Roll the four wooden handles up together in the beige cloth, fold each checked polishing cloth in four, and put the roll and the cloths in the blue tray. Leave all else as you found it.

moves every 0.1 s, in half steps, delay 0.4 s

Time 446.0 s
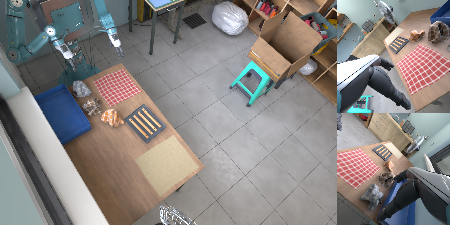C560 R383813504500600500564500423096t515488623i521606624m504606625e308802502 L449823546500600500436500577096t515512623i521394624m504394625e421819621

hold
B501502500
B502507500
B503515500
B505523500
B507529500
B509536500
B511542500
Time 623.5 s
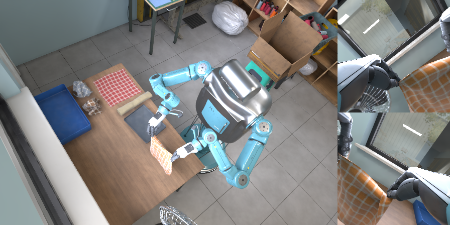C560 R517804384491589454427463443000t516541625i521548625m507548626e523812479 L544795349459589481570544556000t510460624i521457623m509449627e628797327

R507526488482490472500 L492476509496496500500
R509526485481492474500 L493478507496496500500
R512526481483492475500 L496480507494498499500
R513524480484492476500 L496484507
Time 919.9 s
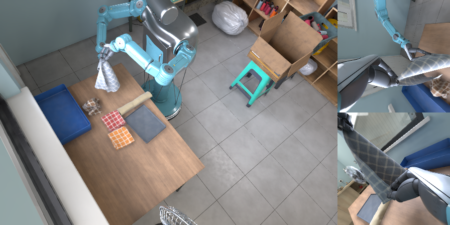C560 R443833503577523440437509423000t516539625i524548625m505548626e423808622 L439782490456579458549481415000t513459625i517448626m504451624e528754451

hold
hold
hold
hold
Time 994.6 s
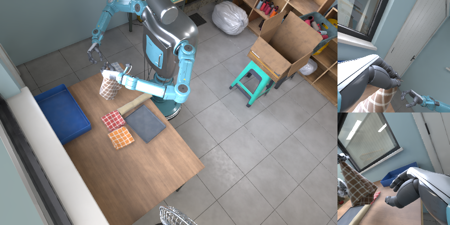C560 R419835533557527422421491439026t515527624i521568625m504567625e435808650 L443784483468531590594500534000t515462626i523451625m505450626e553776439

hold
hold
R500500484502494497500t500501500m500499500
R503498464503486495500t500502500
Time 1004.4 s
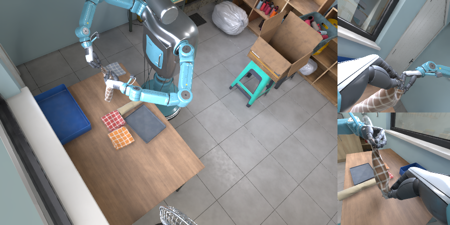C560 R428810505549587501482511402000t514542625i517553626m504549625e422746595 L449790472467519592594500534000t515462626i523451625m505450626e560790439

R502472501506486532500 L504512493503500502500e501522505
R502472501505484531500 L504510493503500502500e504520505
R504472500503484530500 L503510495504500500500e501520505
R505472499503484530500 L503512495504500500500
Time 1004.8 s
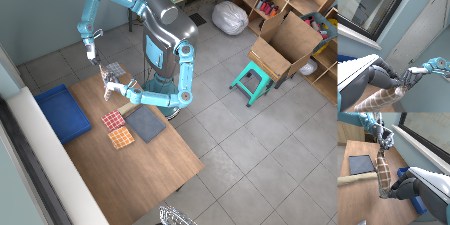C560 R427805506530595508489512401000t514542625i517553626m504549625e428736593 L450792470467517593594500534000t515462626i523451625m505450626e560795440

R508472498501482529500 L505514496503500502500
R511474497501480526500e521478501 L505514496503500502500
R510474495499480525500 L503514495504500500500
R511474493499480525500 L502512497
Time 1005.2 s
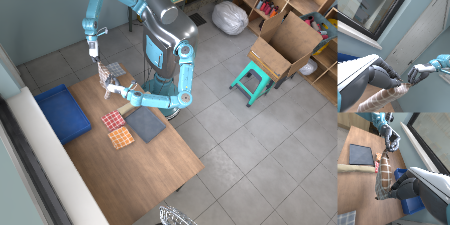C560 R427799506506599513498513401000t514542625i517553626m504550625e435728591 L451794469467514593594500534000t515462626i523451625m505450626e561798441

R514474492499482525500 L502514497503500502500e498522508
R514478492497482524500 L502512497e498526511
R514480492498482522500 L502514497503500502500
R511482493498484522500 L501512498
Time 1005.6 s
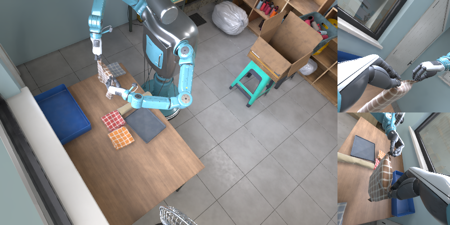C560 R429792505482598512511514402000t514542625i517553626m504550625e440723591 L452797468466511594594500534000t515462626i523451625m505450626e562801442

R513484494499484521500 L501512498503500499500
R513486494499484521500 L504510498503500499500
R510488495499484518500 L503510499
R510490495498484515500e504498505 L501510498502500501500
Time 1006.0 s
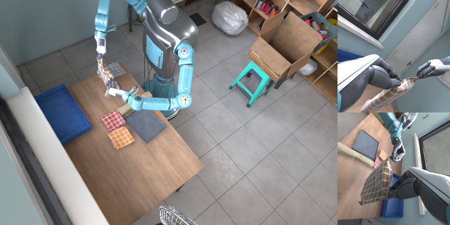C560 R431788503467594507520515403000t514542625i517553626m504550625e446718591 L452800467466509594594500534000t515462626i523451625m505450626e562805444

R512492496497484512500e492504509 L501510498503500502500e498520508
R509494496497484512500e492504509 L501508498e497522510
R509492496497484512500 L500508500502500501500e498514508
R511494497497482510500 L501508498
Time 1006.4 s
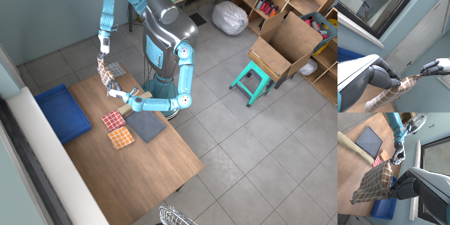C560 R433785501454589502529517406000t514542625i517553626m504550625e449716591 L453802467466507594594500534000t515462626i523451625m505450626e562807444

R511494497497484510500 L501508498502500501500
R511496497497484510500 L500508500
R512496496497484510500 L500508500503502499500
R509498496498486508500 L501506498
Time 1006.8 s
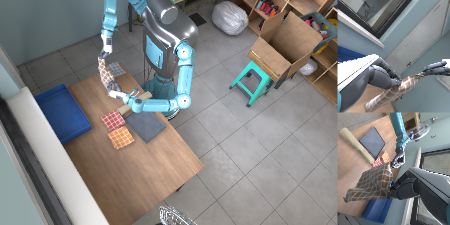C560 R435784500447584493539518410000t514542625i517553626m504549625e448716593 L453803467466505594594500534000t515462626i523451625m505450626e562810446

R505498499499492506500 L500504500502500501500
hold
hold
hold
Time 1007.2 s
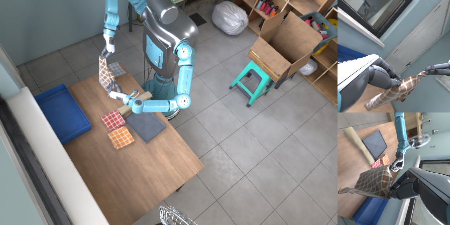C560 R437783499442580485548519414000t514542625i517553626m504549625e448716594 L453805467467504594594500533000t515462626i523451625m505450626e561811446

hold
hold
hold
hold
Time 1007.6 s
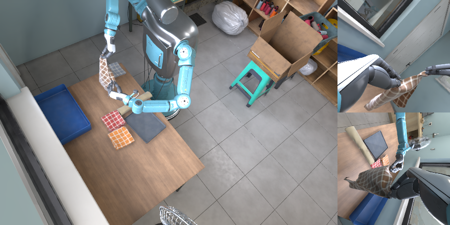C560 R437783499441579484549519415000t514542625i517553626m504549625e449715594 L453805467467503594594500533000t515462626i523451625m505450626e561812447

hold
hold
hold
hold
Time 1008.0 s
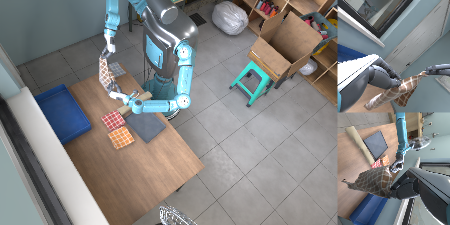C560 R437783499441579484549519415000t514542625i517553626m504549625e449715594 L453805467467503594594500533000t515462626i523451625m505450626e561812447

hold
hold
hold
hold
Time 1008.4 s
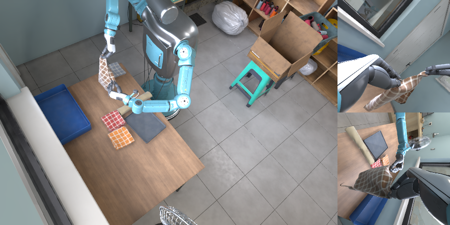C560 R437783499441579484549519415000t514542625i517553626m504549625e449715594 L453805467467503594594500533000t515462626i523451625m505450626e561812447

hold
hold
hold
hold
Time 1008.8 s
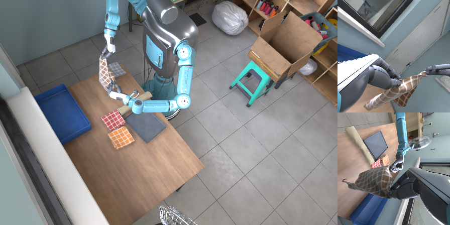C560 R437783499441579484549519415000t514542625i517553626m504549625e449715594 L453805467467503594594500533000t515462626i523451625m505450626e562812447

hold
hold
hold
hold
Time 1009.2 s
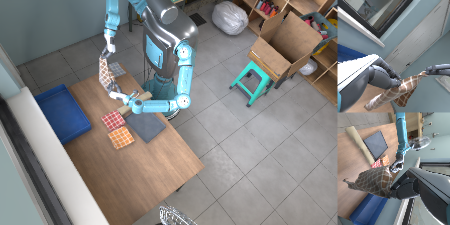C560 R437783499441579484549519415000t514542625i517553626m504549625e449715594 L453805467467503594594500533000t515462626i523451625m505450626e561812447

hold
hold
L498520508504500500500
L494540517508500502500
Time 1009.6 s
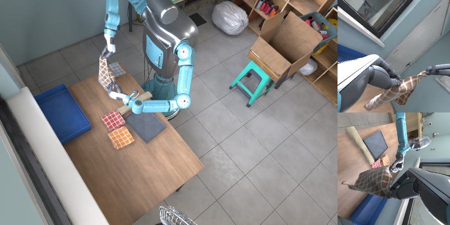C560 R437783499441579484548519415000t514542625i517553626m504549625e449715594 L453805467467503594594500533000t515462626i523451625m505450626e561812447

L490556524511500505500e489556533
L487564529513498506500
L486570534511496505500
L489566533508496502500
L491558530506496501500
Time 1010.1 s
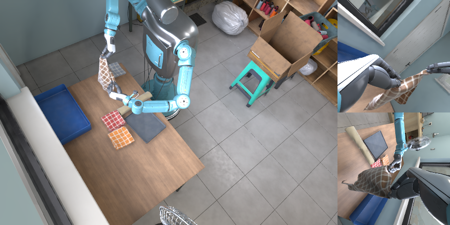C560 R437783499441579484548519415000t514542625i517553626m504549625e449715594 L452810469467499594594500533000t515462626i523451625m505450626e560818451

L491546523504496500500
R500500500 L494528513
hold
R500498500
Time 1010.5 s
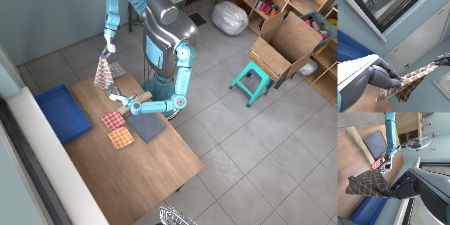C560 R437783499441579484549519415000t514542625i517553626m504549625e449715594 L449824476465491593593500536000t515462626i523451625m505450626e558829459

L503502499
hold
L501502498
Lt502476491i496514494m500507496
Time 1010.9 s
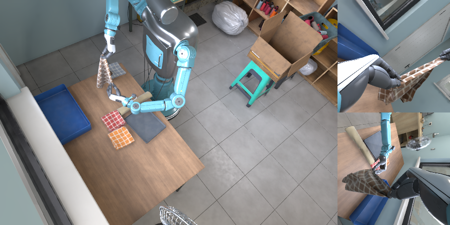C560 R437783499441579484549519415000t515542625i517554626m504549625e449715594 L448829479463489592593500537000t515462626i523451625m505450626e558831461

Lt501485494i497506497m500500498
Lt500501498i498491501m499490500
Rm500495498 Lt501512499i497481501m500484500
Lt503513499i500480501m500485499
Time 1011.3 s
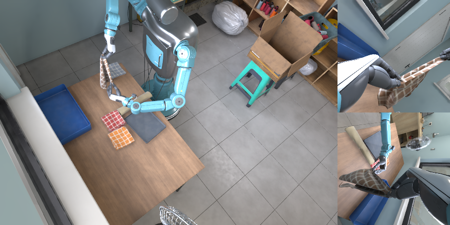C560 R437783499441579484549519415000t516543625i517554626m504549624e449715594 L448829479463490592593500537000t515462625i524452625m505450626e558831461

Lt501511500i499484499m500491499
Lt500504500i499493499m500497500
Li499499500
Li500501500
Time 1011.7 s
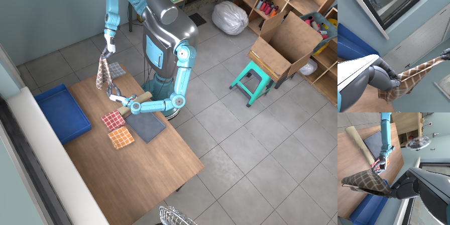C560 R437783499441579484549519415000t515542625i517554626m504548624e449715594 L448829478463490592593499537012t515467624i522442627m504438626e558831461

Lm500501500
hold
hold
hold
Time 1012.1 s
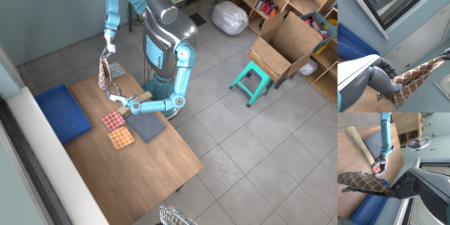C560 R437783499441579484549519415000t515542625i516554626m504548624e449715594 L448829478463490592593500537027t515474624i521432626m504432625e558831461

L505500489495498501500
L512498477490496501500
L518498471487494499500
L519496469484494500500
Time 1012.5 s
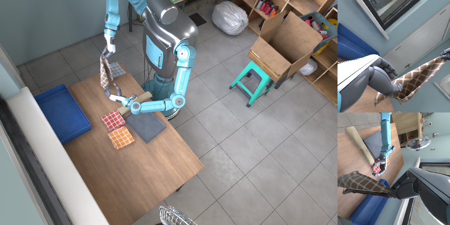C560 R437783499441579484549519415000t515542625i516554626m504548624e449715594 L448829478463490592593500537026t515474624i521432626m504433625e558831461

L520498470482494499500
L521498473480492498500
L522500476481490496500e535474481
L521502477481490496500e532474482
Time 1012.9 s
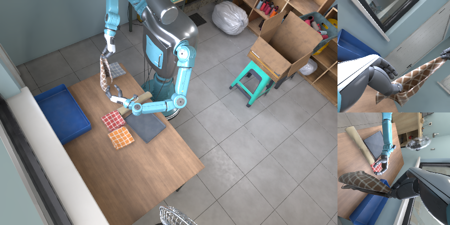C560 R437783499441579484549519415000t515542625i516554626m504548624e449715594 L451829474460497592592503540026t515474624i521432626m504433625e562829458

L517504480481492496500
L514506485483492497500
L509504489487494499500
L507506492489494498500
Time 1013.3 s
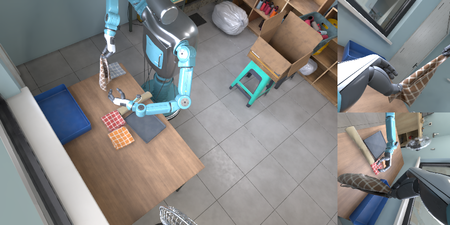C560 R437783499441579484549519415000t515542625i516554626m504548624e449715594 L455829468455511588589506545026t515474624i521432626m504433625e569824455

L504504498494496499500
hold
hold
hold
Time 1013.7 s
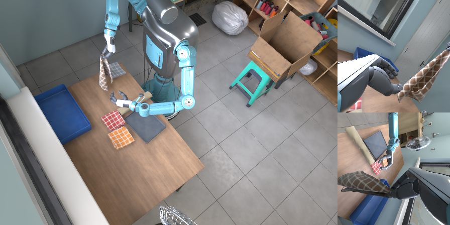C560 R437783499441579484549519415000t515542625i516554626m504548624e449715594 L458831464450522584587510549026t515474624i521432626m504433625e573821453

hold
hold
hold
hold
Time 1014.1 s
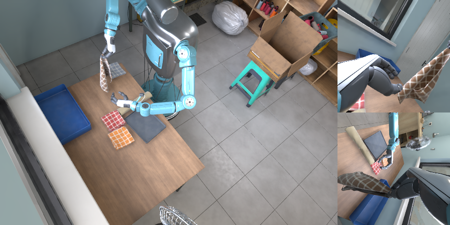C560 R437783499441579484549519415000t515542625i516554626m504548624e449715594 L458831464449524583586511550026t515474624i521432626m504433625e573821453

hold
hold
hold
hold
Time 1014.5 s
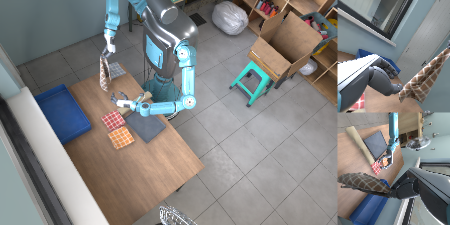C560 R437783499441579484549519415000t515542625i516554626m504548624e449715594 L458831464449523583586511550026t515474624i521432626m504433625e573821453

hold
hold
hold
hold
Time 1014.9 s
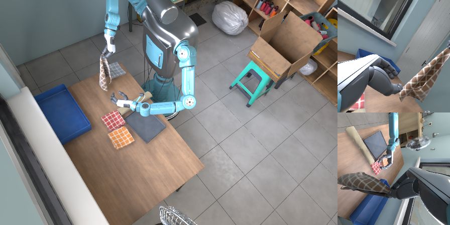C560 R437783499441579484549519415000t515542625i516554626m504548624e449715594 L458831464449523583586511550026t515474624i521432626m504433625e573821453

hold
hold
hold
hold
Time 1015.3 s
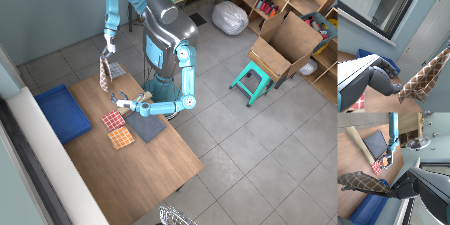C560 R437783499441579484549519415000t515542625i516554626m504548624e449715594 L458831464449523583586511550026t515474624i521432626m504433625e573821453

hold
hold
hold
hold
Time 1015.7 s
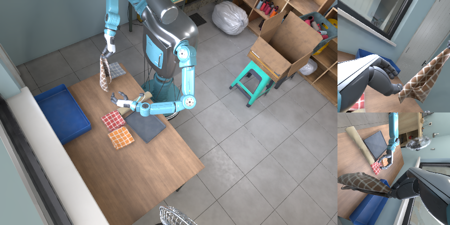C560 R437783499441579484549519415000t515542625i516554626m504548624e449715594 L458831464449523583586511550026t515474624i521432626m504433625e573821453

hold
hold
hold
hold
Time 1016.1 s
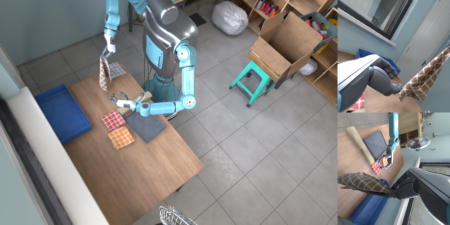C560 R437783499441579484549519415000t515542625i516554626m504548624e449715594 L458831464449523583586511550026t515474624i521432626m504433625e573821453

hold
hold
hold
L490504513498506503500
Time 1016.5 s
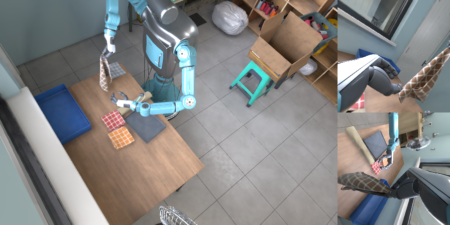C560 R437783499441579484549519415000t515542625i516555626m504548624e449715594 L458831464449523583586511550026t515474624i521432626m504433625e573821453

L477508526497514505500
L470512533498518508500
L467512539498520508500
L467512543499524509500
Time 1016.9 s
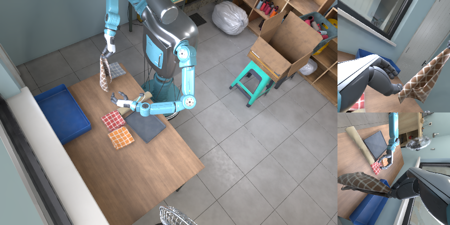C560 R437783499441579484549519415000t515542625i516555626m504548624e449715594 L457832465450523584587512548026t515474624i521432626m504433625e572822453

L468512546499526509500
L471512543500526504500
L476510539501524503500
L480508533501520503500e451496508
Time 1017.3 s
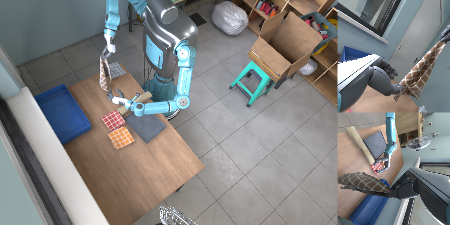C560 R437783499441579484549519415000t515542625i516555626m504548624e449715594 L451834474463522590592518534026t515474624i521432626m504433625e560827457

L486508527501516503500
L492502514499510502500
L498500503500504500500
L500500500
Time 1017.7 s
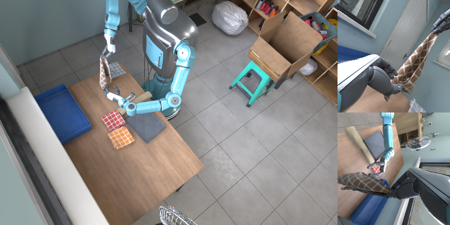C560 R437783499441579484548519415000t515542625i516555626m504548624e449715594 L446836483479520596596521517026t515474624i521432626m504433625e548828460

hold
hold
hold
hold
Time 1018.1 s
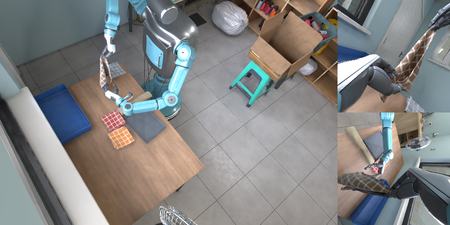C560 R437783499441579484549519415000t515542625i516555626m504548624e449715594 L446837484483520596597522513026t515474624i521432626m504433625e545827461

hold
L500500504
L498500511
L495500516
L496502519
L496502521
L498502520
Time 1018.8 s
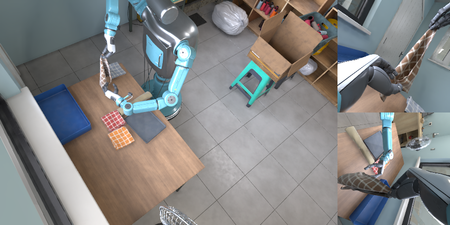C560 R437783499441579484549519415000t515542625i516555626m504548624e449715594 L445837485483520596597522513026t515474624i521432626m504433625e545828461

L500502516
L499502513
hold
L501500503
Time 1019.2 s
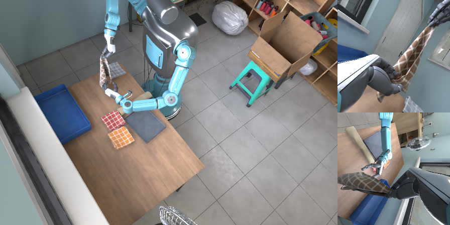C560 R437783499441579484549519415000t515542625i516555626m504548624e449715594 L445837490483520596597522513026t515474624i521432626m504433625e545829462

hold
hold
hold
hold
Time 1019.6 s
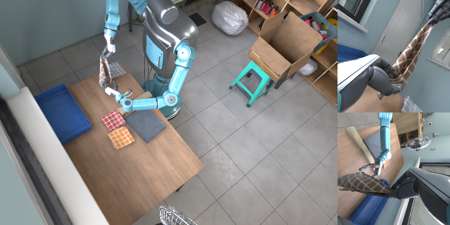C560 R437783499441579484549519415000t515542625i516555626m504548624e449715594 L444837491483520596597522513026t515474624i521432626m504433625e545829462

hold
hold
hold
hold
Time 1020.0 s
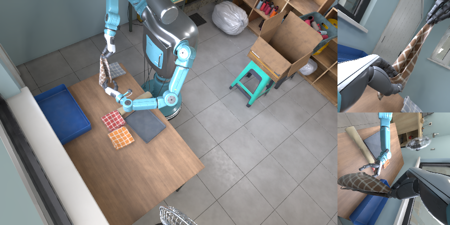C560 R437783499441579484549519415000t515542625i516555626m504548624e449715594 L445837491483520596597522513026t515474624i521432626m504433625e545829462

hold
Lt500499500i500503500m500502500
Lt500496500i500506500m500505500
Li500506500
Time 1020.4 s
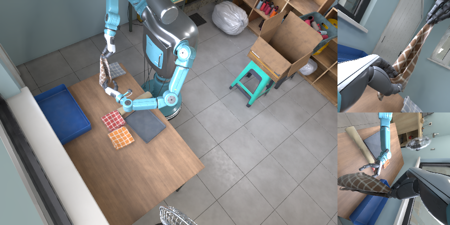C560 R437783499441579484549519415000t515542625i516555626m504548624e449715594 L445837491483520596597522513026t515474624i521432626m504433625e545829462

Lt500496500i500506500m500505500
Lt500497500i500506500m500505500
Lt500497500i500506499m500505500
Lt500497500i500507499m500505500
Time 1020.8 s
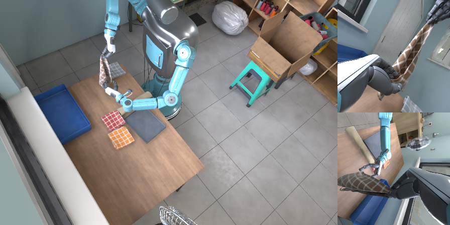C560 R437783499441579484549519415000t515542625i516555626m504548624e449715594 L445837491483520596597522513019t515471624i521437626m504437625e545829462

Lt500496500i500506500m500505500
Lt500496500m500505500
Lt499496500i500505500m500505500
Lt499496500i500506499m500505500
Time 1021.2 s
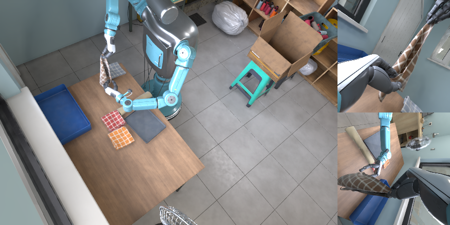C560 R437783499441579484549519415000t515542625i516555626m504548624e449715594 L445837491483520596597522513009t516467624i521445625m504443625e545829462

Lt500496500m500505500
Lt500494500m500505500
Lt500496499m500501499
Lt501487496i499509497m500504498
